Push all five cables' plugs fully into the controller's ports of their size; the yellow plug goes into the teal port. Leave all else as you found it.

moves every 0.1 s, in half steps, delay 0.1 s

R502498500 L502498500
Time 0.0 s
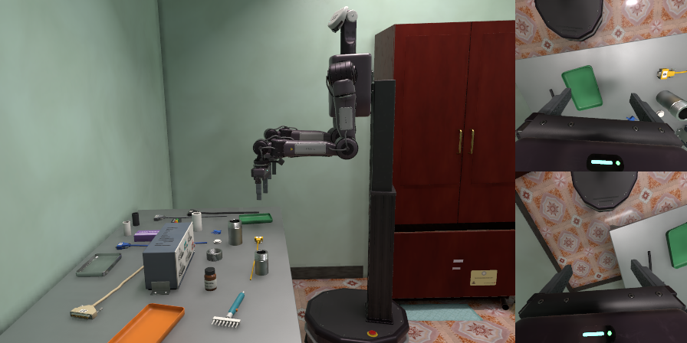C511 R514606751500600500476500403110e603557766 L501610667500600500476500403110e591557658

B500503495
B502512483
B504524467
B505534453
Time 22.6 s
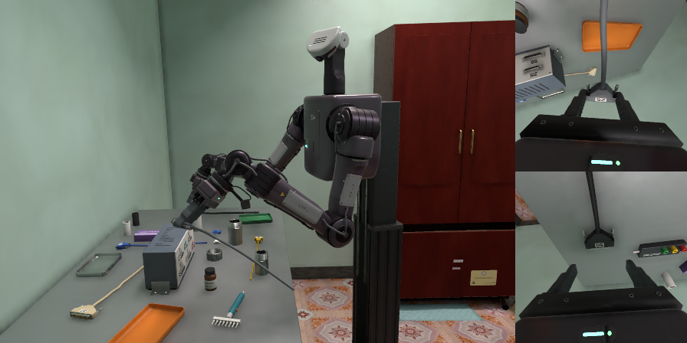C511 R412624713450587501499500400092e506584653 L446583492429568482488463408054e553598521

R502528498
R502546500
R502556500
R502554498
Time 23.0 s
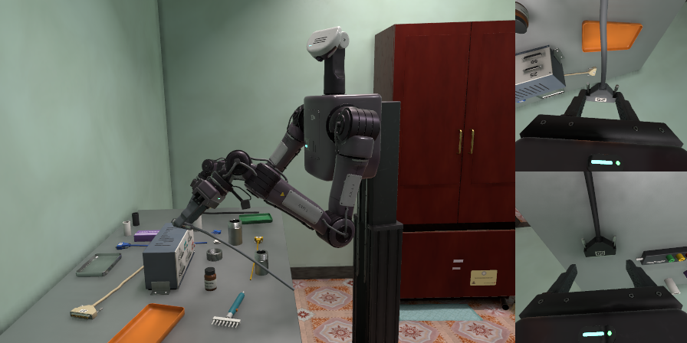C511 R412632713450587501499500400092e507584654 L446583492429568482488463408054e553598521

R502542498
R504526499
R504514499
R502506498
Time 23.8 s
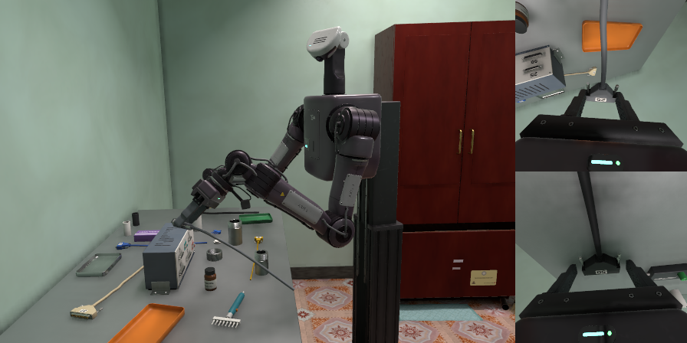C511 R412642713450587501499500400092e508584656 L446583492429568482488463408054e553598521

R502496498500500500460
hold
R502496498500500500460
R502498498500500500460
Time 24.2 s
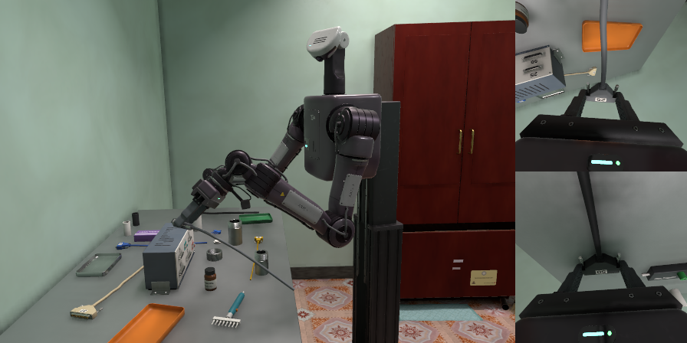C511 R412642713450587500499500400067e508584655 L446583492429568482488463408054e553598521

R502498498500500500490
R502498498502500500490
R502498498502500500490
hold
hold
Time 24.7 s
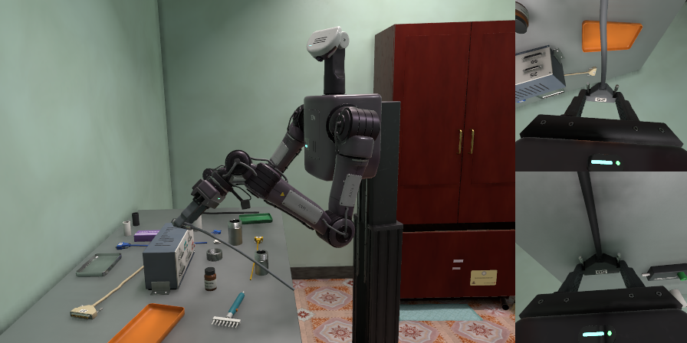C511 R412642713450587501499500400067e508585655 L446583492429568482488463408054e553598521

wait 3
Re507498521
Re515496534
Re515494536
Re511492536
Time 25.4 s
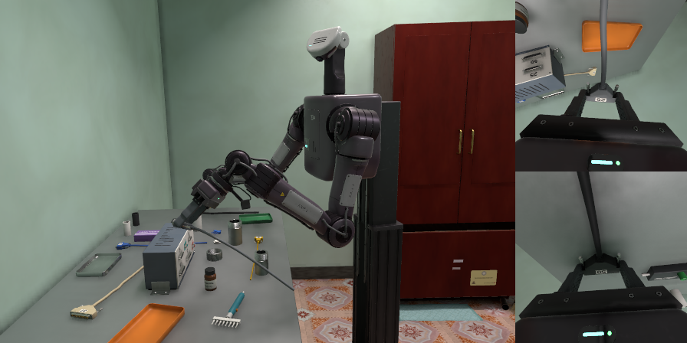C511 R412642713450587501498500400067e510584659 L446583492429568482488463408054e553598521

Re511488538
Re511486538
Re509484538
Re507482537
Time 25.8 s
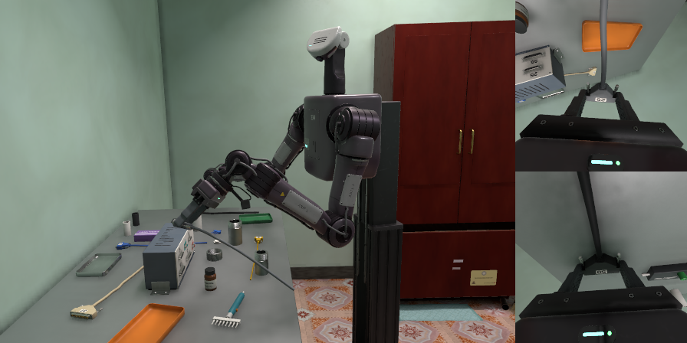C511 R411642713450586501499500400067e513583667 L446583492429568482488463408054e553598521

Re505480535
Re505478535
Re503476535
Re502476531
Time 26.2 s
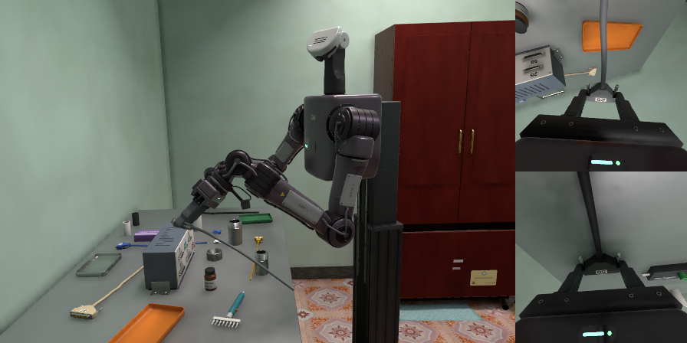C511 R411642713450586501499500400067e515579674 L446583492429568482488463408054e553598521

Re500476528
Re500474528
Re498472526
Re497472524
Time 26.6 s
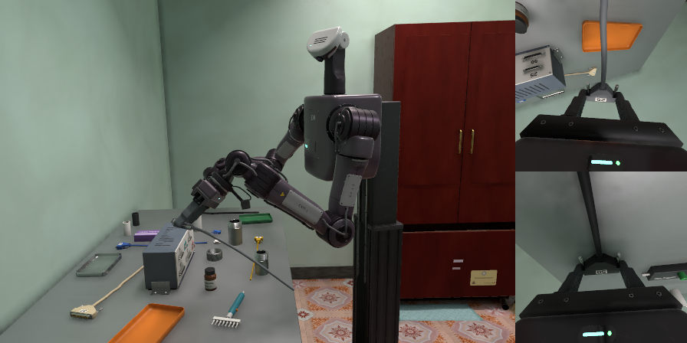C511 R411642713450586501499500400067e516574681 L446583492429568482488463408054e552598521

Re497472524
Re495472522
Re494472517
Re494474515
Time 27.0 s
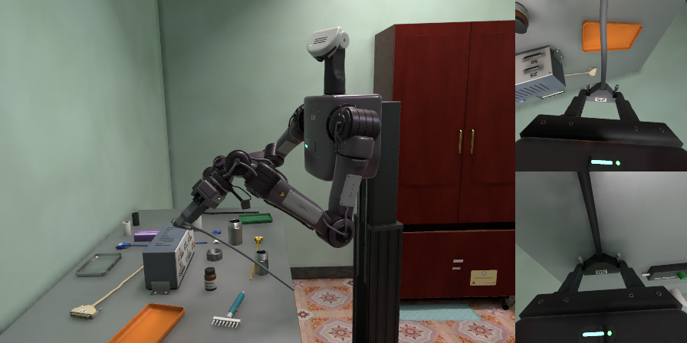C511 R411642713450586501499500400067e516568687 L446583492429568482488463408054e552598521

Re492474515
Re492474513
Re492474511
Re490474511
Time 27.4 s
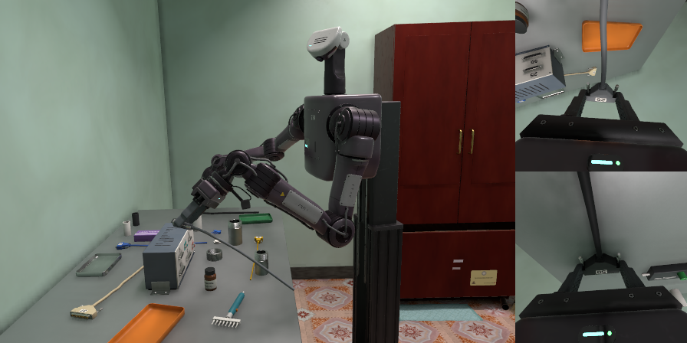C511 R412642713450586501499500400067e516562691 L446583492429568482488463408054e552598521

Re491474509
Re489476507
R502488500
R504474501
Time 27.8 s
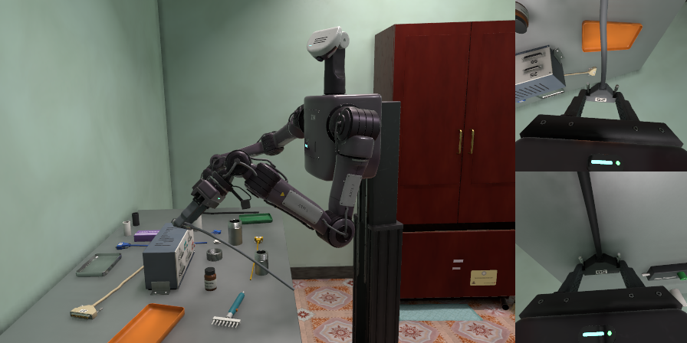C511 R412642713450586501499500400067e515556694 L446583492429568482488463408054e553598521

R503450496 L504498499
R507428495502500500500
R516408490506502499500e524452530
R525394483512504498500e530436534
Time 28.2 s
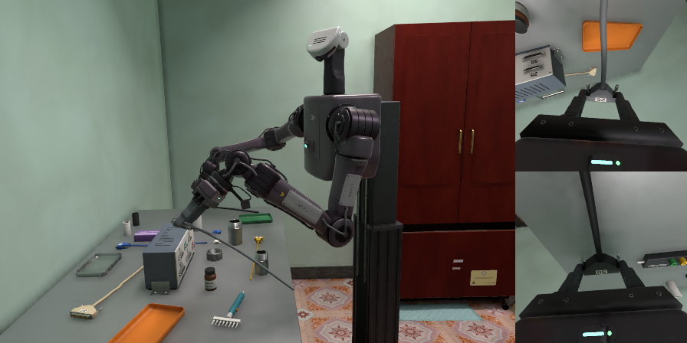C511 R412630713450587502498502400067e518551698 L446583492429568482488463408054e553598521

R533390478519504495500
R536388475521506495500
R535392466519504497500
R537400453514502498500
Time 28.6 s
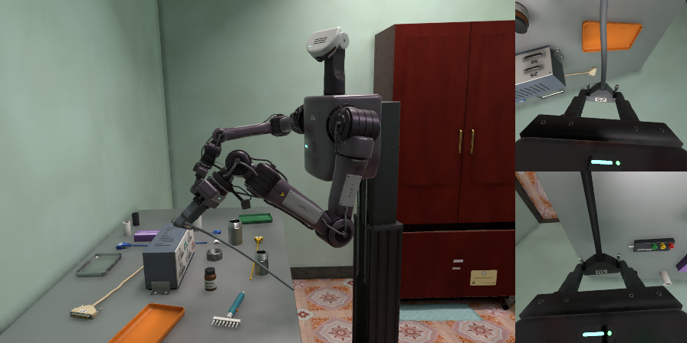C511 R419606708453587516495516401067e525536705 L446583492429568482488463408054e552598521

R534418430508500499500
R529442407500496502500
R523462392493494505500
R522474386489492507500
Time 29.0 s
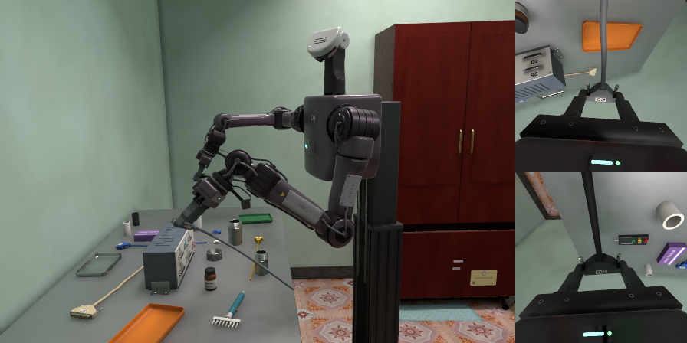C511 R426591691452585519496520402067e528528706 L446583492429568482488463408054e552598521

R520480382487492508500
R521482380487492508500
R521482380489490507500e473534490
R520482382489490507500
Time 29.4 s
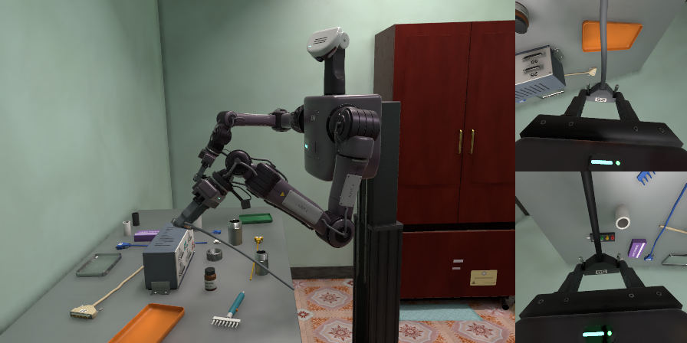C511 R430588669446584510500512401067e527530706 L446583492429568482488463408054e552598521

R520482382489492509500
R522482382489492509500e455538478
R520480382487490508500e449518473
R520480382489490509500e442508470
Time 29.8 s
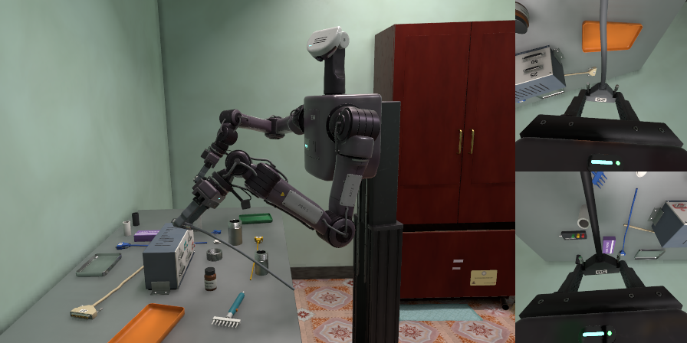C511 R434584643441581499506503400067e519538702 L446583492429568482488463408054e553598521

R522484382489492509500e435498461
R521484380487494506500e427490456
R519492379486496502500e423486447
R518500381482498498500e427480443
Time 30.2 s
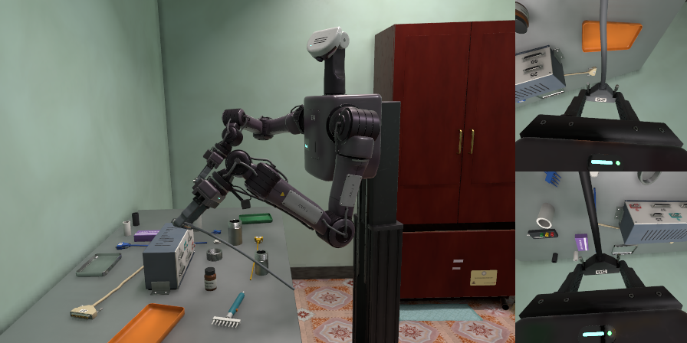C511 R439580613437576487513493401067e505538694 L446583492429568482488463408054e552598521

R516508381481502493500e426472435
R516516383479506489500e430468426
R514520383478508487500e438486421
R514522383478508485500e449518418
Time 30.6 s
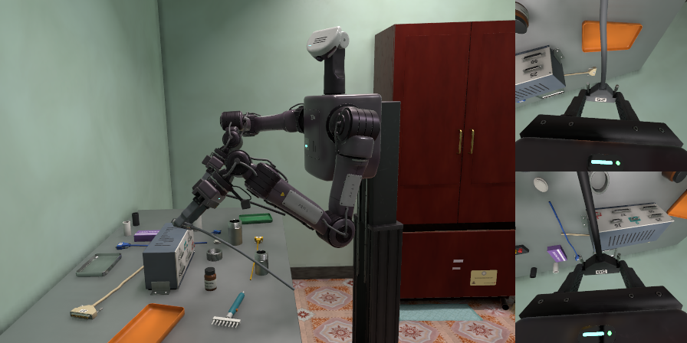C511 R442583587441577477509478403067e488532679 L446583492429568482488463408054e553598521

R514522385478508485500e464572410
R514522385476510485500e483612403
R514524385478510483500e493604402
R512522387480508485500e499568407
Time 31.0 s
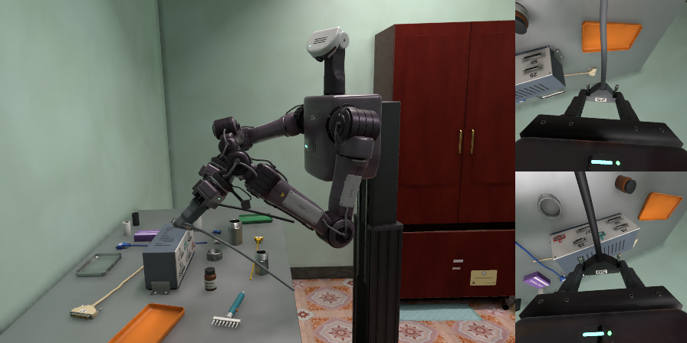C511 R444589561449580468498461408067e480546659 L446583492429568482488463408054e553598521

R511532390486508488500
R509546402497506490500
R504562426515500496500e503516407
R500578454530496504500
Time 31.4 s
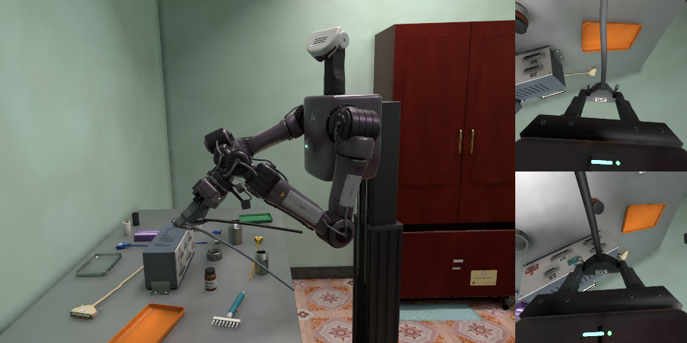C511 R446598538455582466489457410067e480556637 L446583492429568482488463408054e553598521

R497590475543492508500
R493592491551490509500
R492584499545492508500
R492572503531494506500e526516445
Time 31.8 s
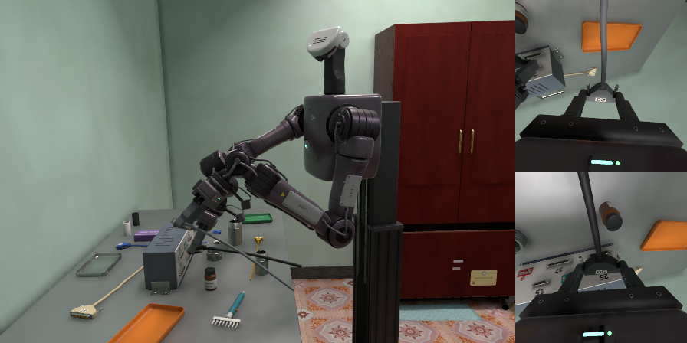C511 R445618532452587492496488401067e483556616 L446583492429568482488464408054e553598521

R493558505518496504500e523530477
R497548508e515524496
R497534508e506512503
R497522504500498500500
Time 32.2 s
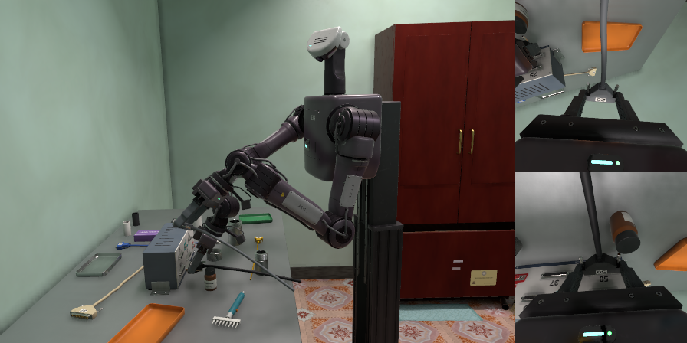C511 R444631532450586501498500400067e488561608 L446583492429568482488464408054e553598521

R500512502
R502502502
hold
hold
hold
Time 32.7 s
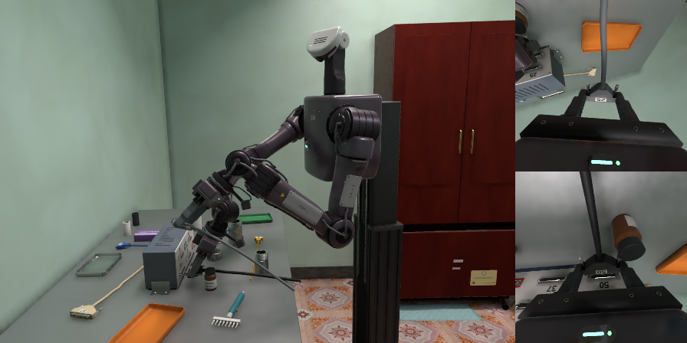C511 R444634532450586500499500400067e488562609 L446583492429568482488464408054e552598521

hold
hold
R501498506
hold
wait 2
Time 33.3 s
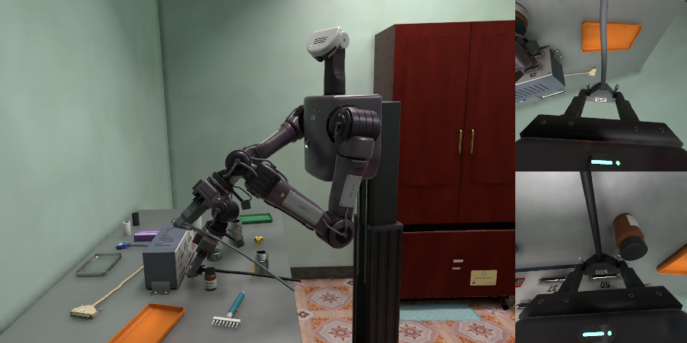C511 R444634533450586500499500400067e488562609 L446583492429568482488464408054e552598521

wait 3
R496496499
R489494494500502500500
R484494496
R482494500500500502500
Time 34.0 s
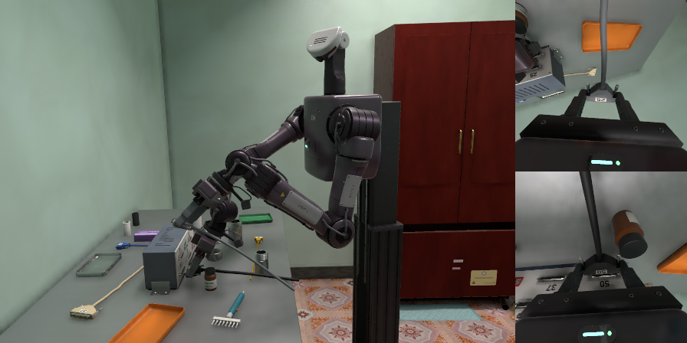C511 R442633532450586501498500400067e488561608 L446583492429568482488464408054e553598521

R479496503499500504500
R473496504499500506500
R463494505499500508500
R453494506499502510500
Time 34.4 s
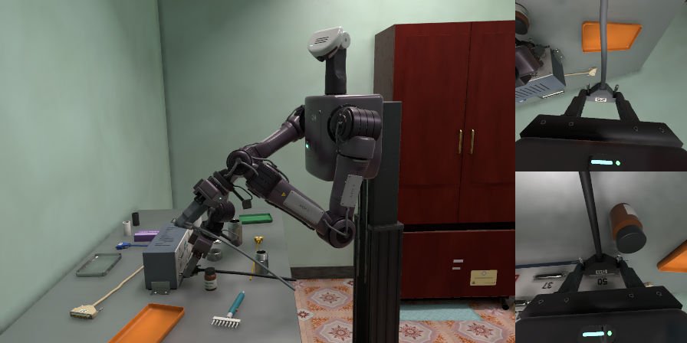C511 R440633532449586501499500400067e488560607 L447582492429568482488463408054e553598521

R447494505498502512500
R445494504
R455494506
R463496505499502510500
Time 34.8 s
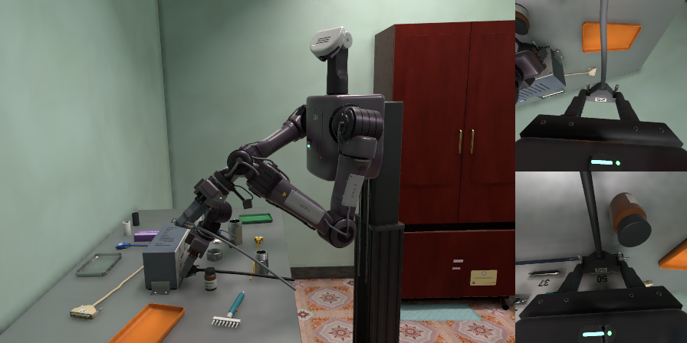C511 R437633532448586500499500400067e487559606 L447582492429568482488464408054e552598521

R471496504
R479496505499500506500
R491498505500500502500
R503498505500500500500
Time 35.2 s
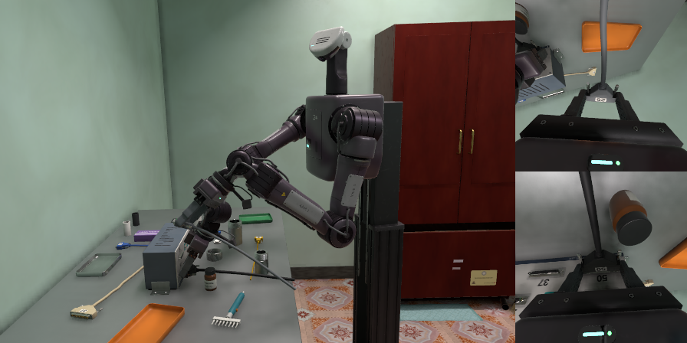C511 R437633532448586501499500400067e487559607 L446583492429568482488464408054e552598521

R510500503498500498500
R514500504
hold
R514500504499500496500
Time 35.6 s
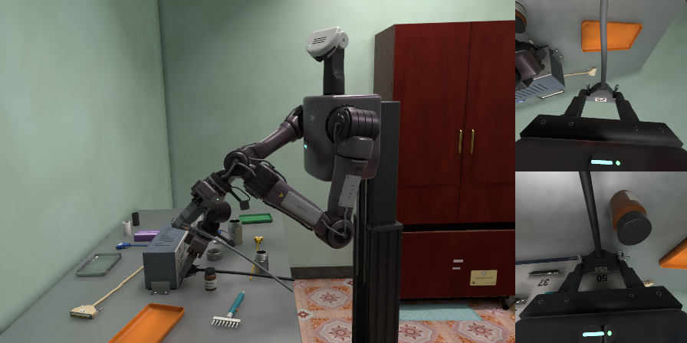C511 R437633532448586501499500400067e487560608 L445583492429568482488464408054e552598521

Re501494492
hold
hold
R514500502500500498512
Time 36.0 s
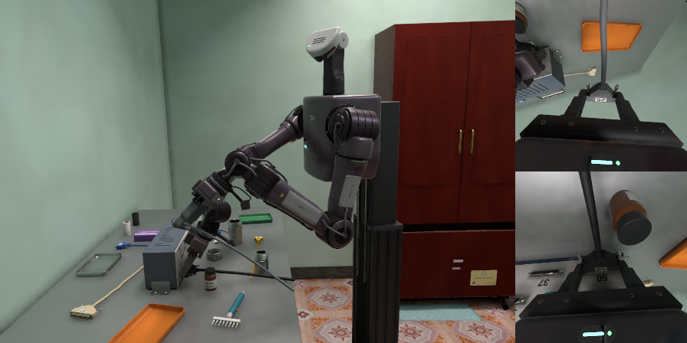C511 R437633532449586500499500400067e487560608 L446583492429568482488464408054e553598521

hold
hold
R516500504
hold
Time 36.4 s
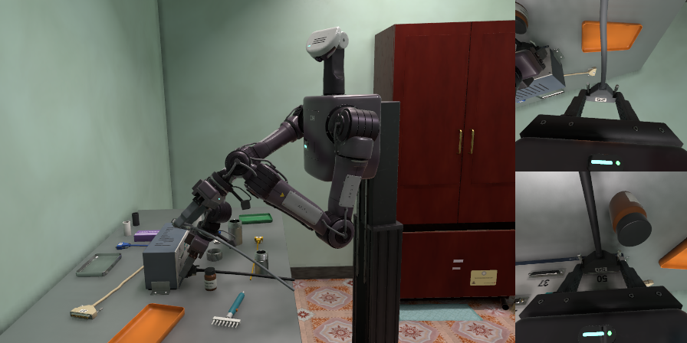C511 R438633532449586500499500400077e487560607 L446583492429568482488464408054e553598521

hold
R500498502
R506488501 L501502508502498498500
R516476502 L504504515
